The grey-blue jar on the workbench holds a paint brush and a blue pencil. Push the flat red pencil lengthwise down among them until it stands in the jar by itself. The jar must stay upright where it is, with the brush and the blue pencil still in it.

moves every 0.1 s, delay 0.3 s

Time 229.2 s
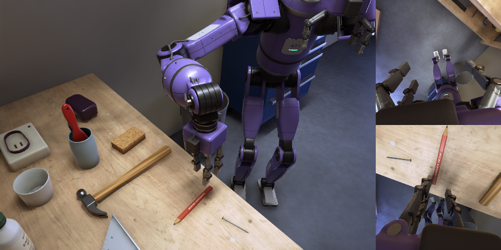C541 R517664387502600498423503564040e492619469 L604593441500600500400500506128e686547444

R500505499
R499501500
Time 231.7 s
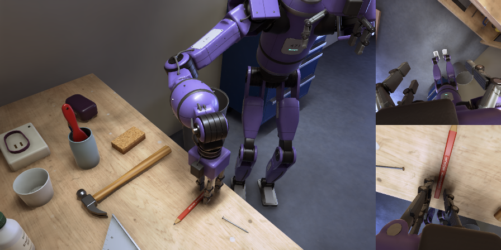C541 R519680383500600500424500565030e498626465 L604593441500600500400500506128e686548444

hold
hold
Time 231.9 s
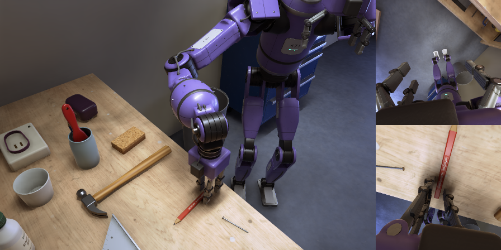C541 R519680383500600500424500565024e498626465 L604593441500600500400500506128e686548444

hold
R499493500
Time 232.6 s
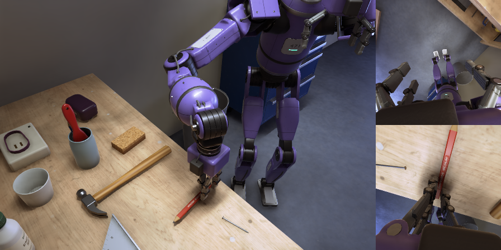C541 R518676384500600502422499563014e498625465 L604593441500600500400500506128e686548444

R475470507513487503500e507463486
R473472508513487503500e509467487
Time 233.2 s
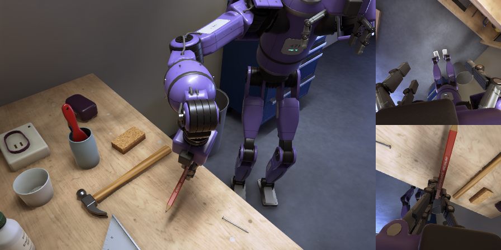C541 R504656388489595529408479534014e503605454 L604593441500600500400500506128e686548444

R469478508513487504500e518475489
R468478508513487503500e520481488
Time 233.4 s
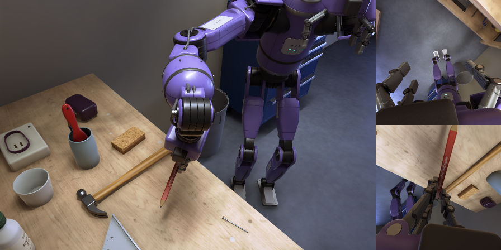C541 R497651390484592537406474522014e506599452 L604593441500600500400500506128e686547444

R468479508513486503500e518488489
R468480508513486504500e516494491
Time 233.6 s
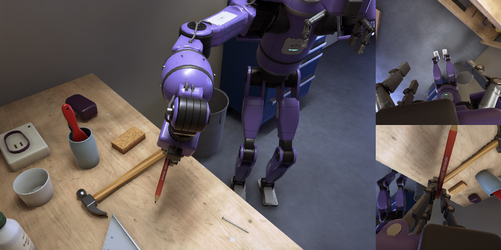C541 R491646392477587544405470509014e509593449 L604593441500600500400500506128e686548444

R468481508513486504500e513500493
R468481508513486504500e510502493
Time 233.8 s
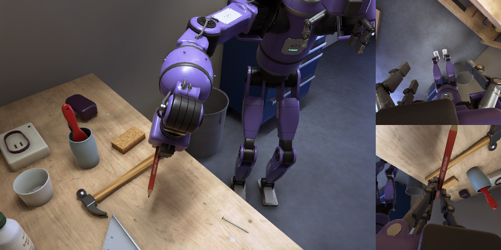C541 R483641394471582550405469497014e514589447 L604593441500600500400500506128e686548444

R468483508514485504500
R467484508514485504500
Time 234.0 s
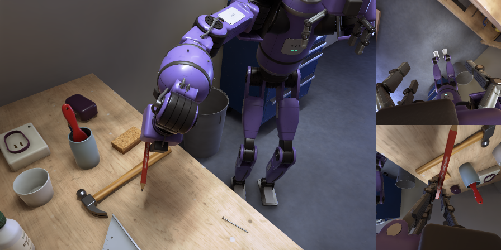C541 R476637396464576554407467484014e517587445 L604593441500600500400500506128e686548444

R466484508514486503500
R466484509513486503500
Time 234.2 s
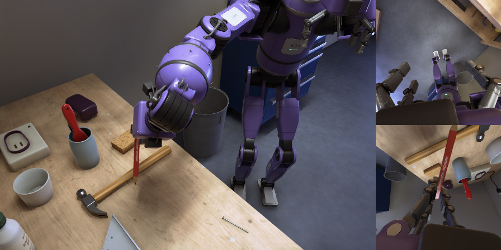C541 R469632397456570557410467471014e519587443 L604593441500600500400500506128e686547444

R467484508513486503500
R466484509513486503500
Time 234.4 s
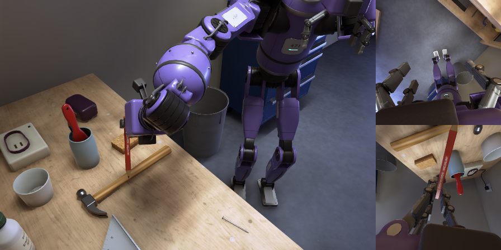C541 R462628399448562559415469458014e519588443 L604593441500600500400500506128e686547444

R466485508513486503500
R466485508513486503500e482487515
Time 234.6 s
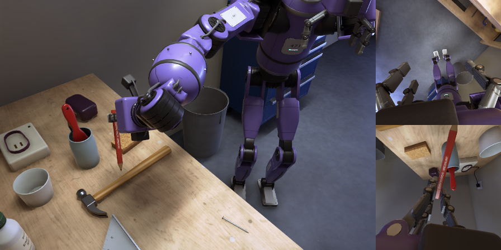C541 R454624401441555559420472446014e517587444 L604593441500600500400500506128e686547444

R465485508513486503500e482487516
R465485509513486503500e480487519
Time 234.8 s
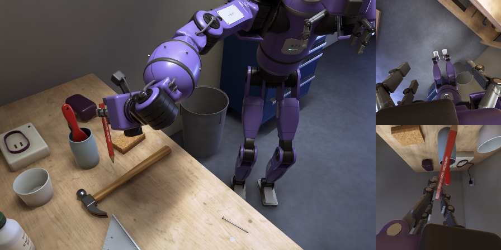C541 R447621403434548558427476436014e514585447 L604593441500600500400500506128e686547444

R465485509513486503500e480487519
R466487508512486503500
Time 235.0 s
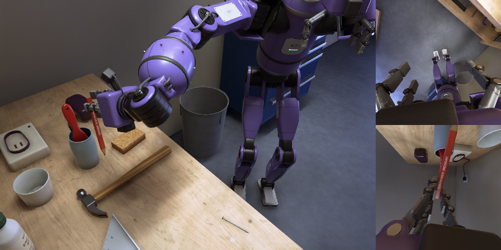C541 R439617405427540555435482426014e510583450 L604593441500600500400500506128e686548444

R467489508512487503500
R468492508511488502500
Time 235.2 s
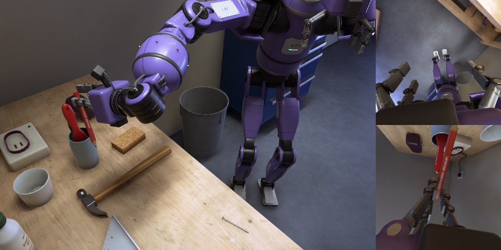C541 R431614407420533550444488418014e506580454 L604593441500600500400500506128e686547444

R476497505508491501500
R485502503504495501500
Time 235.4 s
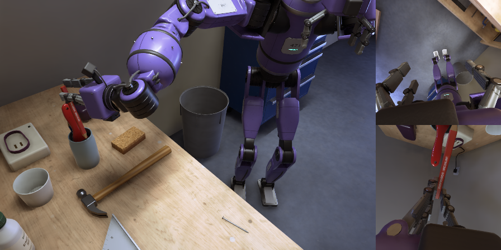C541 R424611408415527545453495412014e502577459 L604593441500600500400500506128e686547444

R494503501
hold
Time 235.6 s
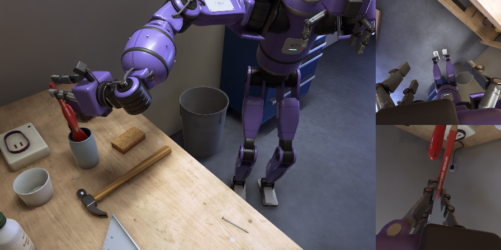C541 R417610410411522539460502408014e498576463 L604593441500600500400500506128e686547444

R500500500
hold
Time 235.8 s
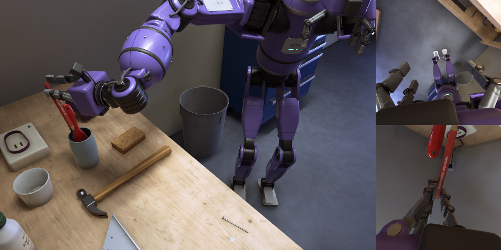C541 R414610411410520537463504407014e496576465 L604593441500600500400500506128e687547444

hold
R501504500
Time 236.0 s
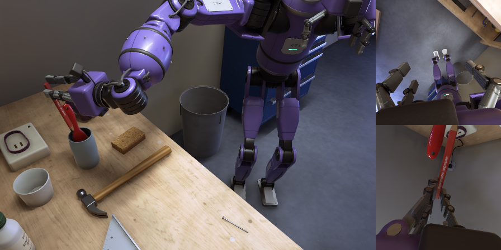C541 R414611411409520537463504407014e496576465 L604593441500600500400500506128e686547444

R502509500
R504517500
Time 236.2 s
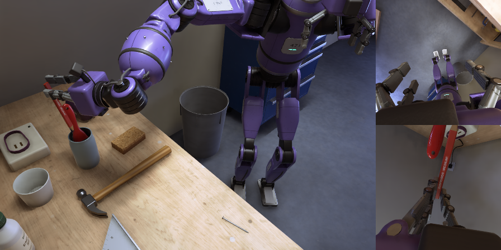C541 R414610411410520537463504407014e496576465 L604593441500600500400500506128e686547444

R505524499
R506527498
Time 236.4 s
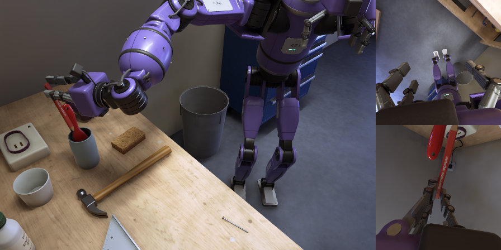C541 R415612411410521537463504407014e496577465 L604593441500600500400500506128e686547444

R506528498
R506529499
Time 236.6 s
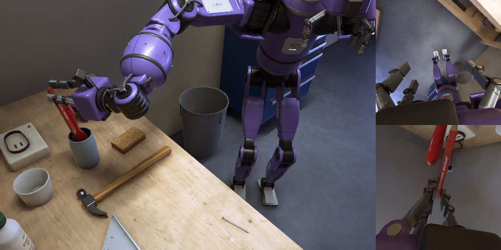C541 R415616411410520537462504407014e496578465 L604593441500600500400500506128e686547444

R506528499
R506526499
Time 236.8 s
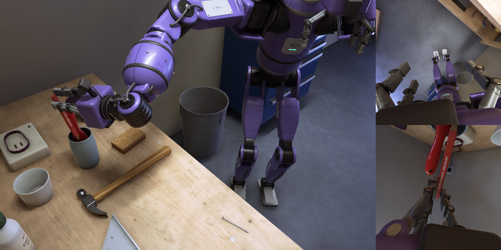C541 R417622410410520537462504407014e496581463 L604593441500600500400500506128e686547444

R505524499
R504522499
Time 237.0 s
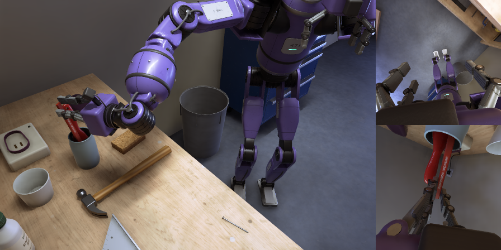C541 R418629410410520538462504407014e496584462 L604593441500600500400500506128e686547444

R504519499
R504516499
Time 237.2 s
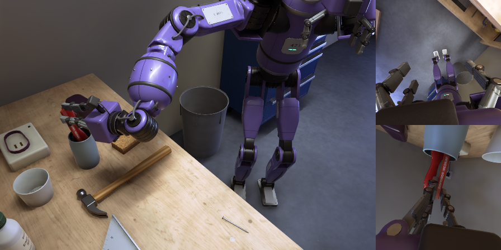C541 R419634410409520537462504407014e497587461 L604593441500600500400500506128e686547444

R503513500
R502510500
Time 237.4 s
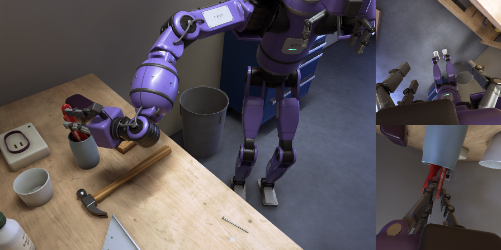C541 R420639410410520537462504407014e498590460 L604593441500600500400500506128e686547444

R501507499
hold
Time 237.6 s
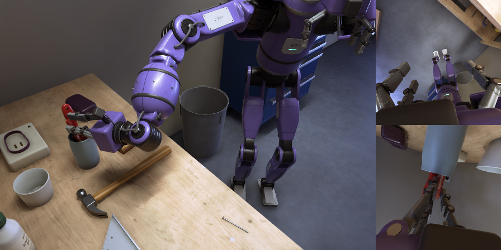C541 R421642410410520538462504407014e498592459 L604593441500600500400500506128e686547444

hold
hold
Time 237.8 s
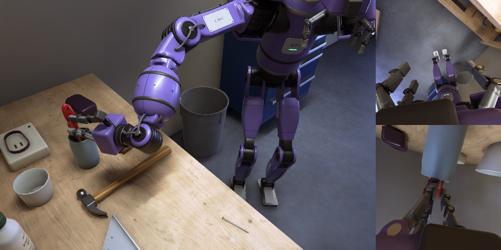C541 R421644409410520537462504407014e499593459 L604593441500600500400500506128e686547444

R500500501500500500510
R500500500500500500508
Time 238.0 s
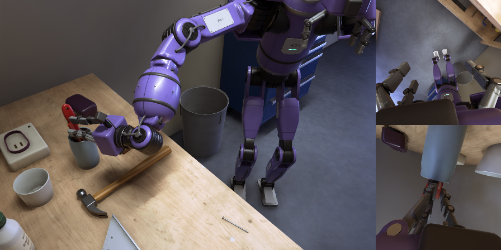C541 R421645409410520537463504407014e499594458 L604593441500600500400500506128e686547444

hold
R501500500
hold
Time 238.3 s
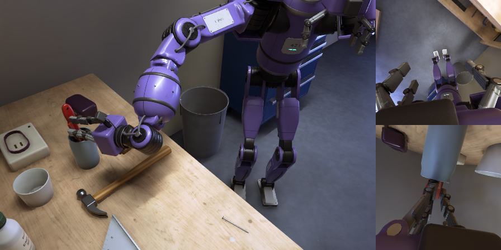C541 R421645409410521537463504407014e499594458 L604593441500600500400500506128e686547444

hold
R502499499e502497498
